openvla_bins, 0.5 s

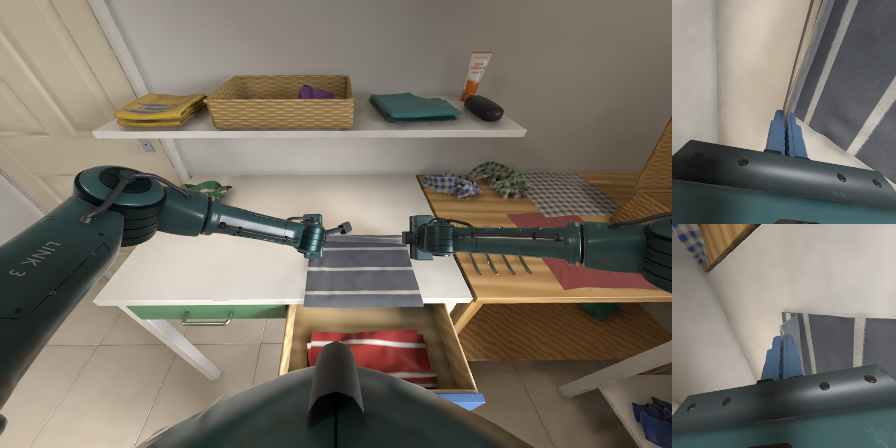R 217 37 703, 0 3 100, 1 100 -3, 2. L -60 34 714, -1 3 100, 2 100 -3, 2. Base. Head 0 43. Camera 1403, 0 -73 -68

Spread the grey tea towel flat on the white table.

128 163 126 133 128 128 0 128 158 125 132 128 128 0 128 128 128 128 128
